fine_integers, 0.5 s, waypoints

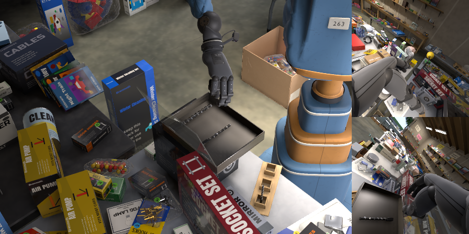R 415 -431 377, 29 -10 -95, 90 36 24, 33, tips 17 22 124, 26 71 125, 6 72 125, -13 40 67. L 580 79 521, -6 -86 -50, -99 -2 16, 96, tips 17 13 122, 29 -106 124, 6 -107 125, -18 -107 121. Camera 1415 -426 1311, -70 -10 -71, -8 100 -6
41468,-43052,37749,16178,23288,1217,3296,1696,2203,12362,2573,7118,12473,560,7179,12483,-1309,4011,6668,58040,7949,52061,16416,-14623,7679,9600,1683,1261,12197,2905,-10594,12350,560,-10686,12460,-1800,-10704,12098

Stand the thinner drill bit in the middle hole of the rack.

36497,-41007,32190,11155,25738,-69,3178,1712,2238,12369,2565,7067,12420,560,7135,12446,-1311,4010,6679,57999,7958,52080,16411,-14624,7696,9600,1683,1261,12197,2905,-10594,12350,560,-10685,12460,-1800,-10704,12098
